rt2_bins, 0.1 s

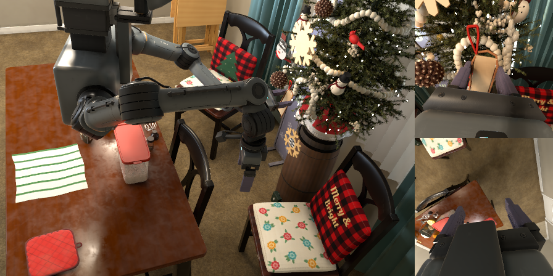R 506 -382 594, 0 0 -100, 0 -100 0, 94. L 785 286 394, 94 34 0, 33 -91 -25, 55. Base. Camera 300 -1162 1467, 8 73 -68, 99 0 11

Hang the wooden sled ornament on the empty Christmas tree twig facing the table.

0 128 128 128 128 128 128 0 133 130 128 128 128 128 126 128 128 128
